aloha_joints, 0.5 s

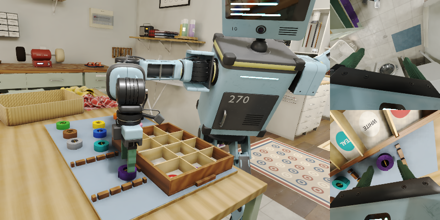R joints 114 72 -93 84 -90 87 -96, 494 -524 941, 0 0 -100, 95 31 0, 66. L joints 10 135 32 100 -46 92 -150, 418 345 1223, 0 0 -100, 0 100 0, 110. Torso joints 432. Base. Camera 1077 -487 1278, -95 10 -29, 8 99 8
[0.168, 2.352, 0.561, 1.745, -0.796, 1.608, -2.625, 1.00, 1.990, 1.255, -1.629, 1.466, -1.562, 1.517, -1.673, 0.60, 0.432, 0.000, 0.000, 0.000]

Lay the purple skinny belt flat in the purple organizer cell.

[0.167, 2.352, 0.561, 1.745, -0.796, 1.608, -2.625, 1.00, 1.973, 1.252, -1.632, 1.465, -1.566, 1.495, -1.670, 0.60, 0.432, 0.000, 0.000, 0.000]
